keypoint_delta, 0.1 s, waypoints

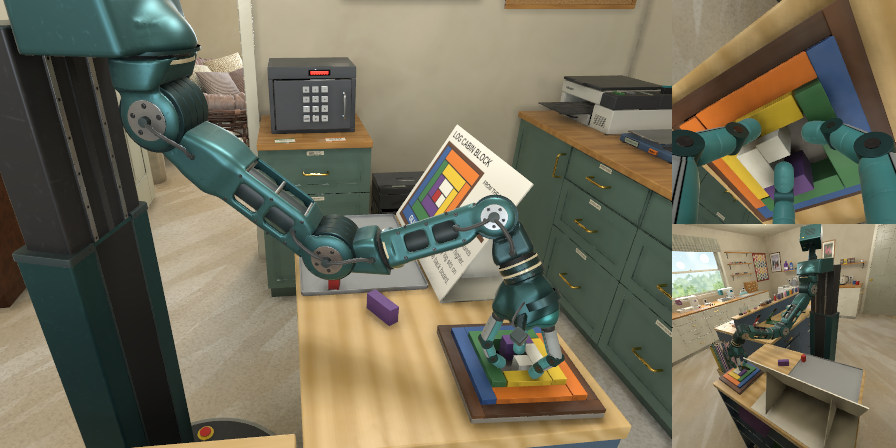R 297 535 562, 7 100 1, -56 3 83, 41, tips 0 -32 152, 23 13 152, -24 14 152. Base. Camera 589, 0 46 89, 100 0 0

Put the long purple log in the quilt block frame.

R500470500497500504503500496t500505500i501501500m499500500 B500500500
